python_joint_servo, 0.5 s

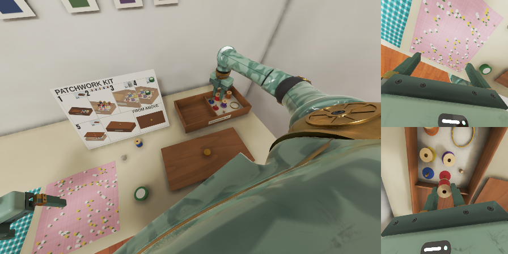R joints 48 59 -37 77 102 -113 125, 484 -494 116, 0 -1 -100, -99 -16 1, 31. L joints 38 60 -37 126 115 -130 97, 372 304 159, 0 0 -100, 0 -100 0, 110. Torso joints 345. Base. Head -36 54. Camera 122 -43 591, 47 -34 -81, -59 -81 0
right.servo_j([0.829, 1.023, -0.653, 1.341, 1.781, -1.970, 2.173])
right.gripper.move(0.031)
left.servo_j([0.662, 1.045, -0.638, 2.192, 2.014, -2.275, 1.699])
left.gripper.move(0.110)
torso.move(0.345)
base.move(0.000, 0.000, 0.000)
head.move(-0.627, 0.951)

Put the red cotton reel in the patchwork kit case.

right.servo_j([0.778, 0.991, -0.652, 1.298, 1.704, -1.877, 2.107])
right.gripper.move(0.024)
